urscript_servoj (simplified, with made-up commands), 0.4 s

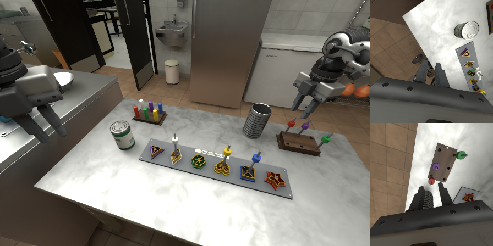R joints 88 49 -83 66 -94 95 -90, 542 -369 136, 0 0 -100, -96 -29 0, 34. L joints 132 73 -111 127 111 -99 90, 315 285 233, 0 0 -100, 59 -81 0, 20. Torso joints 257. Base. Head 3 43. Camera 123 4 453, 73 4 -68, 5 -100 0
right: servoj([1.5344, 0.8470, -1.4439, 1.1443, -1.6355, 1.6552, -1.5701])
right: rq_move(175)
left: servoj([2.3047, 1.2796, -1.9371, 2.2238, 1.9386, -1.7192, 1.5679])
left: rq_move(209)
set_torso([0.257])
set_base([0.000, 0.000, 0.0000])
set_head([0.0511, 0.7493])

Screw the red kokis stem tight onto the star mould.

right: servoj([1.5238, 0.8465, -1.4444, 1.1443, -1.6362, 1.6428, -1.5842])
set_base([0.000, 0.000, 0.0001])
